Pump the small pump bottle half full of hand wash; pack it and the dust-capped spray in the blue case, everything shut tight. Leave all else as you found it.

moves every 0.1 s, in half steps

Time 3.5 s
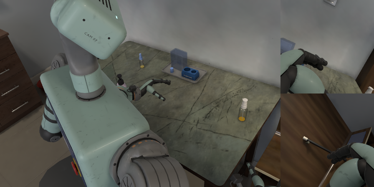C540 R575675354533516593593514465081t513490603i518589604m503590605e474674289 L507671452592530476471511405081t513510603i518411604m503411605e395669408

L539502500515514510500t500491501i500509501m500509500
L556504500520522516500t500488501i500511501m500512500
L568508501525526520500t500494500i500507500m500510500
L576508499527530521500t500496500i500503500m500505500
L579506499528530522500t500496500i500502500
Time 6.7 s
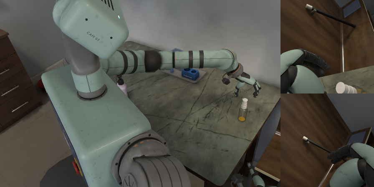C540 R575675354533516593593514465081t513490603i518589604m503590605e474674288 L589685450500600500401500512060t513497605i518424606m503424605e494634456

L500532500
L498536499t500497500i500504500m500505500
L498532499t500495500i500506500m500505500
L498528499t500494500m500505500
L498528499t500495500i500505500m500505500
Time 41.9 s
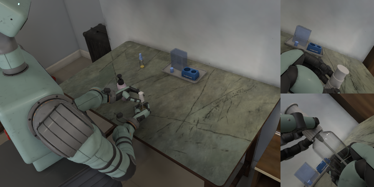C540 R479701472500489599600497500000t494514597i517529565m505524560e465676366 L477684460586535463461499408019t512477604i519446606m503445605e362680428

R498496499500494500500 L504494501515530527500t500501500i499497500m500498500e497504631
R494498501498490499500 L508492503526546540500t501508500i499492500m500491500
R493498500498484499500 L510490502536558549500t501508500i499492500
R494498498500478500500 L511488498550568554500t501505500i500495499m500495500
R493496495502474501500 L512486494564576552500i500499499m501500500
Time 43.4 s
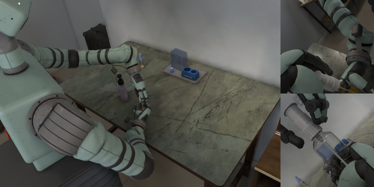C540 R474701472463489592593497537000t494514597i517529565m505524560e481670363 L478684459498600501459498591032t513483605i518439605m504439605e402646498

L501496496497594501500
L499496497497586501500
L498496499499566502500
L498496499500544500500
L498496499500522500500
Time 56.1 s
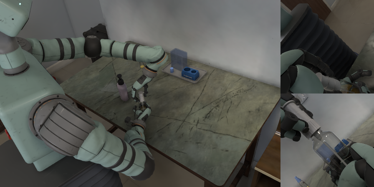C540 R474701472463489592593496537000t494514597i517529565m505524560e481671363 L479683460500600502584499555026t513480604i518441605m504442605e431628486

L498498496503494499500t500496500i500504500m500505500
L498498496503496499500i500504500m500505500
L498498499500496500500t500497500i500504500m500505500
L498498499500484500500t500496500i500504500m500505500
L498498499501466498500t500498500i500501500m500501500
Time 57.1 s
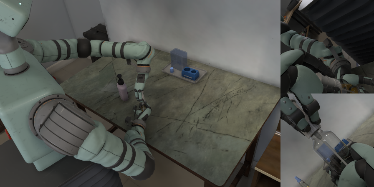C540 R474701472462489592593497537000t494514597i517529565m505524560e481670363 L479683459499600504512496599015t513475604i518448605m503447605e415634498

L498496499499396497500
L499496497498396496500e427522525
L501496496501396496500
L501496496501396496500e453518509
L499498497501396496500
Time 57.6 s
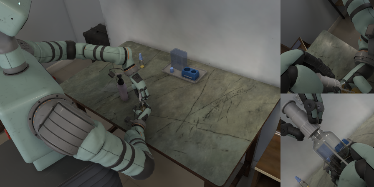C540 R474701472462489592593497537000t494514597i517529565m505524560e481670363 L479683459498600503423497564014t513475604i517449605m503448605e397639504

L501498498501398496500
L502496497502396497500e502548470
L501496498502394497500
L503496499502394497500
L503496499502396497500
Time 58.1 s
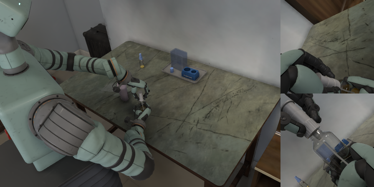C540 R474701472463490592593496537000t494514597i517529565m505524560e481671363 L479683458499600501404499471014t513475604i517449605m503448605e398651495

L501496498504396498500
L500498500503402499500
L500498500503418499500
L499494497504444501500t499484495
L498488496503474502500
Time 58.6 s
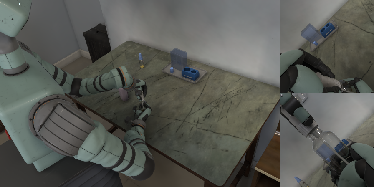C540 R474701472463489592593497537000t494514597i517529565m505524560e481671363 L480682459500600501455501411014t514475604i517449605m503448605e406668466

L497480498503494502500
L498474499t499487496i500506498m501506497
L498478499t499490497i500505499m501506498
hold
hold
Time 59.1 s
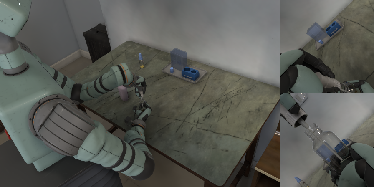C540 R474701472463489592593496537000t494514597i517529565m505524560e481671363 L480677459499600502457502410015t513475604i518448605m503447606e408669460

hold
hold
hold
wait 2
L497486498500512500500
L497472498500524500500
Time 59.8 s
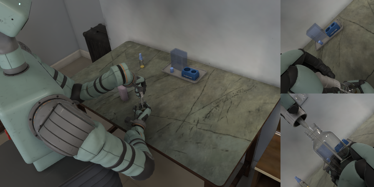C540 R474701472463489592593496537000t494514597i517529565m505524560e481671363 L479677458499600502454502411015t512475604i518448605m503447606e408669461

L498460499499538502500e502480550
L499450497499550502500e506466572
L499438494499560502500t501488497e509444599
L497432498496566502500t501487496i499507498m501507497
R507494507495500497500 L488442511483554493500t502485495i499508497m501508496
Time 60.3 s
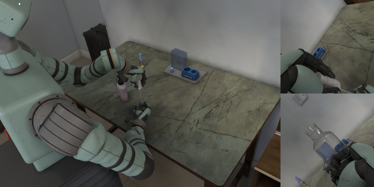C540 R474701472463489592593497537000t494514597i517529565m505524560e481670363 L479663458499600502417500444015t513475604i518448605m503447606e409658481

R516492519487500494500 L477456526467538484500t502484495
R521492526480502491500 L471472538454520478500
R524494532475502490500e512490511 L467486548447506475500
R518496534471500489500e507492515 L465496551445502474500
R510498534469500488500e499496516 L466504549442502475500
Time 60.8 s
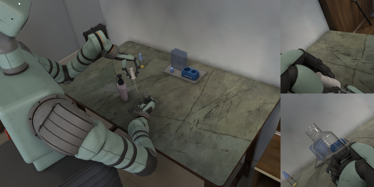C540 R480701480463511592593496537000t494514597i517529565m505524560e483669365 L473656467516590460408499461014t514475604i517449605m504448605e387663488

R498502530470500487500 L465512547442502475500e421544455
R486504527470500487500 L465518547444500476500e435540450
R473508525469502488500 L466524545443500477500e449532450
R462514523469502488500 L466528545443500477500e463526452
R450518519469500488500 L466536545444502476500e475522456
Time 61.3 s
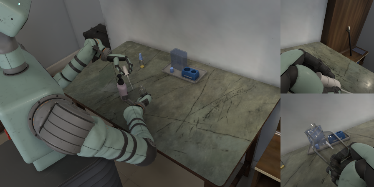C540 R475704487467540585592496538000t494514597i517529565m505524560e483666373 L464661479533550420407499462014t514475604i517449605m504448605e370672475

R441522515469500488500 L469540542445502477500e488516465
R439522511472500488500 L471538536450502480500e497512473
R441518508477500491500 L476536527458502483500
R451514505483500493500 L483528517469500488500
R467508502487500494500 L489516512478500492500e512504489
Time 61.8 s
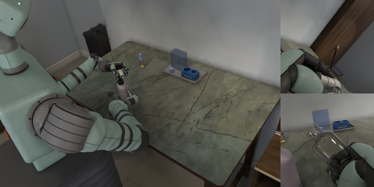C540 R459711491472562574592497539000t494514597i517529565m505524560e477663384 L457670489537505407407500463014t514475604i517449605m504448605e368675469

R481502499 L495506504t499487496i500506498m500506498e513502492
Lt499489497i500504499m500505498
L499496497500500500500
L499496497m500506498
Li500505498
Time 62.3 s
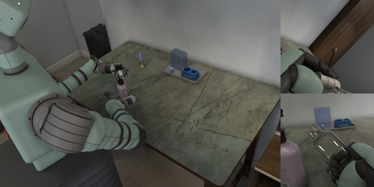C540 R457712491472564572592496539000t494514597i517529565m505524560e476662386 L456671490537499407407500463015t513475604i518448605m504447605e370676467

hold
hold
L501496496
hold
L501498496
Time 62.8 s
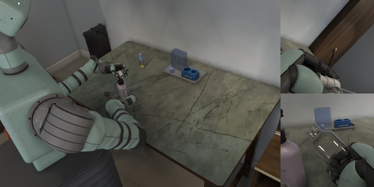C540 R457712491472564572592496539000t494514597i517529565m505524560e476662386 L456671490537500407407500463015t513475604i518448605m503447606e370676467

hold
hold
L499496497
R497496505 L499500497
R491496516499500502500 L499510497
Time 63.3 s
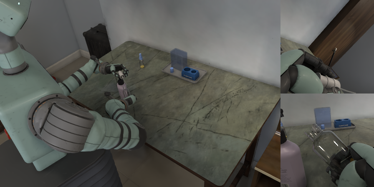C540 R457712491472564572592496539000t494514597i517529565m505524560e475662386 L456671490537500407407500463015t513475604i518448605m503447606e370676467

R488496524e489482534 L499520497
R489496526e488478538 L499522497
R489496526 L501520498502500501500
R487494525 L501516498
R490494518 L499510497
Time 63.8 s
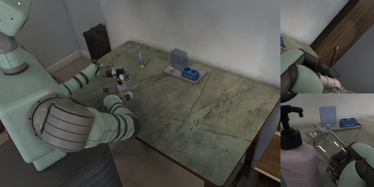C540 R454712499472564571592497539000t494514597i517529565m505524560e470658395 L456677490537500407407500463015t513475604i518448605m503447606e371676467

R495496507
hold
hold
R502496497 L499508497
L498518499
